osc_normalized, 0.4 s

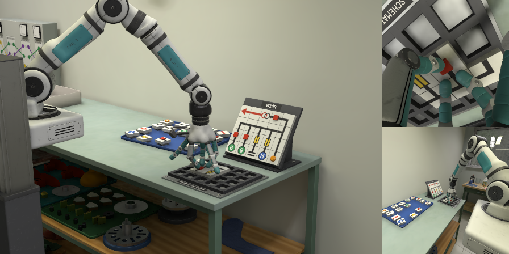R 478 -342 905, 0 -1 -100, 100 1 0, 25, tips 0 -16 143, 109 -35 133, 14 19 147, -14 19 147, -109 -35 132. Base. Camera -882 -1652 1574, 68 68 -27, 70 -71 -1

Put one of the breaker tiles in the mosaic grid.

[0.083, 0.172, 0.304, 0.003, 0.003, 0.000, 0.17, 0.000, -0.019, -0.026, 0.000, 0.000, 0.000, 0.041, 0.054, -0.005, -0.038, 0.051, -0.007, 0.000, 0.000, 0.000, 0.002, -0.002, 0.000]
